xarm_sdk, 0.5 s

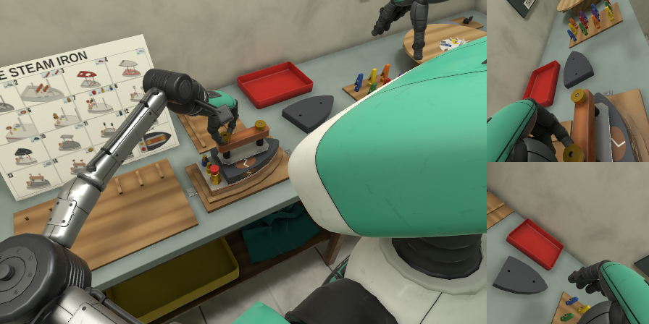R 381 -415 304, 0 0 -100, 98 -20 0, 96, tips 15 -12 123, 21 106 124, 4 106 125, -13 107 122, -28 104 102. L 519 -52 152, 2 -4 -100, -26 96 -4, 9, tips 15 -30 124, 15 -64 125, 7 -44 68, -10 -40 60, -21 -39 54. Base. Camera 73 240 655, 53 -40 -75, -62 -78 -2
right.set_servo_cartesian([381.1, -415.2, 303.7, 179.9, 0.1, 78.2])
right.set_gripper_position(850)
right.move_thumb(14.9, -12.0, 123.1)
right.move_index(21.1, 105.7, 124.2)
right.move_middle(4.0, 106.3, 125.3)
right.move_ring(-12.5, 106.7, 121.6)
right.move_little(-28.1, 104.4, 102.2)
left.set_servo_cartesian([519.1, -51.7, 151.9, -177.4, 0.3, -164.9])
left.set_gripper_position(79)
left.move_thumb(14.9, -30.0, 124.0)
left.move_index(15.2, -63.6, 124.6)
left.move_middle(6.9, -44.2, 68.1)
left.move_ring(-9.6, -39.9, 60.3)
left.move_little(-20.5, -39.1, 54.4)
base.move(0.0, 0.0, 0.0)

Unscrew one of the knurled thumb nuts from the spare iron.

right.set_servo_cartesian([381.5, -415.7, 303.3, 180.0, 0.1, 78.2])
left.set_servo_cartesian([517.5, -51.7, 152.6, -177.3, 0.0, -106.4])
left.set_gripper_position(0)
left.move_thumb(16.9, -45.3, 119.7)
left.move_index(16.9, -49.9, 120.4)
left.move_middle(6.9, -44.2, 63.6)
left.move_ring(-9.6, -40.9, 57.3)
left.move_little(-21.0, -40.2, 51.5)
base.move(0.1, -0.1, 0.0)
